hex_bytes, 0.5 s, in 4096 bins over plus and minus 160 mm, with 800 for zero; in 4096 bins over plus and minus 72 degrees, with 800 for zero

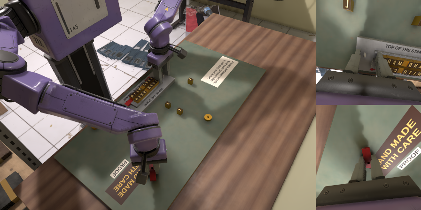R -71 662 315, 0 100 -1, -100 0 -8, 17. L -34 638 694, 0 100 0, -62 0 -79, 40. Camera 687, -6 76 65, 100 8 0

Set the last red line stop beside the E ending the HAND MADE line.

7437E26177FF7FE839EA48037DD70A800800800934
